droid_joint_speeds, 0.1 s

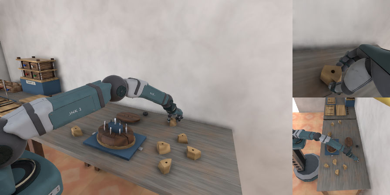R joints 23 71 47 20 34, 817 -287 38, 29 24 -93, 65 -76 1, 40, tips 16 18 125, 24 73 126, 6 73 126. Torso joints 596. Base. Camera -93 -431 514, 88 33 -34, 36 -93 3

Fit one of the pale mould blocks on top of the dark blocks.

[0.00, 0.00, 0.00, 0.00, 0.00, 0.75, 0.000, -0.032, 0.001, 0.000, -0.018, 0.000, 0.000, 0.035, 0.001, 0.000, 0.000, 0.000, 0.00]
